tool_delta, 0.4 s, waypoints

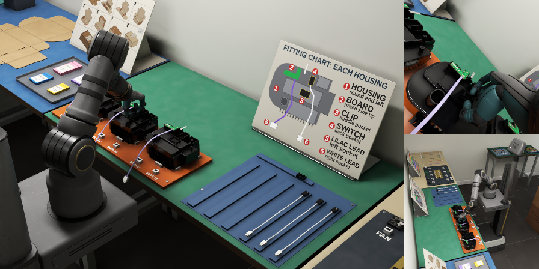R -225 1007 1658, 0 100 0, 71 0 70, 9, tips 15 23 91, 15 52 92, 6 38 53. Base. Camera 1079, -1 55 84, 100 1 0

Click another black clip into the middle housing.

R500499495500500500501t499500500i499502500m500499507 B500500500
